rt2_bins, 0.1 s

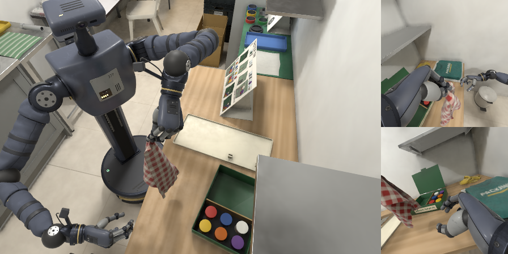R 569 -250 163, -4 89 -46, 98 14 18, 36, tips 15 21 125, 24 72 126, 6 72 125, -10 40 66, -21 38 59. L 540 -54 469, -19 -47 -86, -91 42 -3, 0, tips 15 -51 121, 26 -47 125, 5 -38 120, -10 -43 56, -22 -42 51. Base. Camera 874 -206 1002, -44 40 -81, 67 74 0

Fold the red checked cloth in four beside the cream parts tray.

0 128 128 128 128 128 128 160 128 128 128 128 128 128 128 128 128 128 128 128 128 128 128 128 128 128 128 128 128 255 128 128 128 128 128 128 128 128 128 128 128 128 128 128 128 128 128 128
